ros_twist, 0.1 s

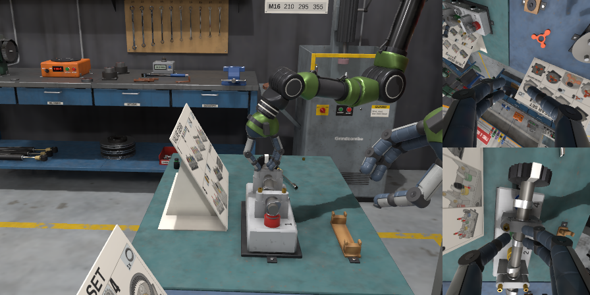R 529 0 165, -8 -3 -100, -97 -23 9, 18, tips 0 -18 146, 12 17 147, -12 17 146. L 408 574 357, 62 -33 -72, -1 91 -42, 36, tips 0 27 145, 12 -26 146, -12 -26 146. Base. Camera 602 1116 585, 4 -95 -32, -100 -5 1

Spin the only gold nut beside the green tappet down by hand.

right_twist: {linear: {x: 0.031, y: 0.011, z: 0.005}, angular: {x: 0.04, y: 0.07, z: -1.73}}
right_gripper: {position: 0.018}
right_thumb: {thumb_x: 0.000, thumb_y: 0.000, thumb_z: 0.000}
right_index: {index_x: 0.000, index_y: 0.000, index_z: 0.000}
right_middle: {middle_x: 0.000, middle_y: 0.000, middle_z: 0.000}
left_twist: {linear: {x: 0.000, y: 0.000, z: 0.000}, angular: {x: 0.00, y: 0.00, z: 0.00}}
left_gripper: {position: 0.036}
left_thumb: {thumb_x: 0.000, thumb_y: 0.000, thumb_z: 0.000}
left_index: {index_x: 0.000, index_y: 0.000, index_z: 0.000}
left_middle: {middle_x: 0.000, middle_y: 0.000, middle_z: 0.000}
cmd_vel: {linear: {x: 0.000, y: 0.000}, angular: {z: 0.00}}
